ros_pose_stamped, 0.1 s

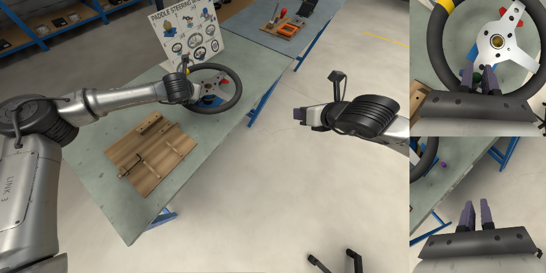R 508 -330 182, 63 14 -76, 21 -98 -1, 14. L 653 50 137, 66 -19 -73, -29 -96 0, 20. Base. Head 0 63. Camera 223 0 564, 45 0 -89, 0 -100 0
right_pose: {position: {x: 0.5077, y: -0.3297, z: 0.1821}, orientation: {x: -0.934, y: -0.096, z: -0.341, w: 0.038}}
right_gripper: {position: 0.0144}
left_pose: {position: {x: 0.6529, y: 0.0497, z: 0.1373}, orientation: {x: 0.920, y: -0.134, z: 0.364, w: 0.052}}
left_gripper: {position: 0.0202}
base: {forward: 0.0000, left: 0.0000, turn_left: 0.000}
head: {pan: -0.001, tilt: 1.099}

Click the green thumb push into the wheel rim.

left_pose: {position: {x: 0.6524, y: 0.0487, z: 0.1353}, orientation: {x: 0.920, y: -0.134, z: 0.364, w: 0.052}}
left_gripper: {position: 0.0000}
base: {forward: -0.0001, left: 0.0001, turn_left: 0.000}
